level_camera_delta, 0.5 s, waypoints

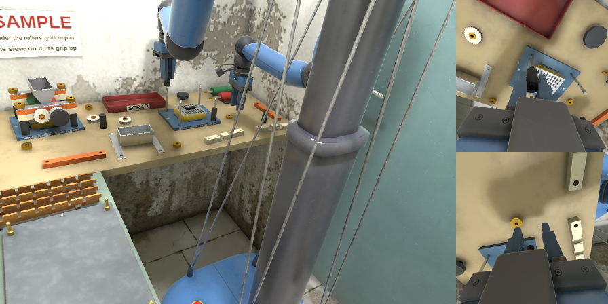R 97 494 1187, 0 100 0, 48 0 -88, 34. L -177 413 1194, 0 100 0, 69 0 72, 20. Base. Camera 572, 6 51 86, 99 -12 0

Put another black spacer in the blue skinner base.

R499499500500500500500 L500511499500500500480 B500500500
